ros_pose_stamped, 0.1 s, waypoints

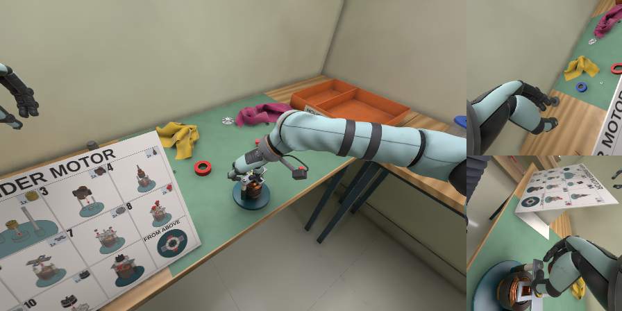R 509 -79 96, 20 0 -98, -1 100 0, 10, tips 14 23 91, 14 55 92, 5 37 62. L 484 307 327, 0 0 -100, -99 -12 0, 23, tips 13 -22 104, 20 -57 105, 5 -57 106. Base. Camera 176 -8 506, 72 -8 -69, -10 -99 2
right_pose: {position: {x: 0.5090, y: -0.0793, z: 0.0958}, orientation: {x: -0.005, y: 0.995, z: -0.002, w: 0.101}}
right_gripper: {position: 0.0102}
right_thumb: {thumb_x: 0.0141, thumb_y: 0.0232, thumb_z: 0.0906}
right_index: {index_x: 0.0144, index_y: 0.0552, index_z: 0.0917}
right_middle: {middle_x: 0.0054, middle_y: 0.0368, middle_z: 0.0623}
left_pose: {position: {x: 0.4836, y: 0.3070, z: 0.3269}, orientation: {x: -0.749, y: 0.663, z: 0.001, w: 0.001}}
left_gripper: {position: 0.0227}
left_thumb: {thumb_x: 0.0128, thumb_y: -0.0217, thumb_z: 0.1041}
left_index: {index_x: 0.0201, index_y: -0.0570, index_z: 0.1051}
left_middle: {middle_x: 0.0049, middle_y: -0.0570, middle_z: 0.1056}
base: {forward: 0.0000, left: 0.0000, turn_left: 0.000}

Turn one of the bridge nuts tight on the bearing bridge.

right_pose: {position: {x: 0.5098, y: -0.0780, z: 0.0935}, orientation: {x: -0.053, y: 0.994, z: 0.008, w: 0.098}}
right_gripper: {position: 0.0110}
right_thumb: {thumb_x: 0.0149, thumb_y: 0.0236, thumb_z: 0.0907}
right_index: {index_x: 0.0147, index_y: 0.0557, index_z: 0.0917}
right_middle: {middle_x: 0.0054, middle_y: 0.0369, middle_z: 0.0625}
left_pose: {position: {x: 0.4836, y: 0.3077, z: 0.3268}, orientation: {x: -0.749, y: 0.663, z: 0.001, w: 0.000}}
left_gripper: {position: 0.0226}
left_index: {index_x: 0.0200, index_y: -0.0569, index_z: 0.1050}
left_middle: {middle_x: 0.0049, middle_y: -0.0571, middle_z: 0.1055}
base: {forward: 0.0001, left: 0.0007, turn_left: -0.001}
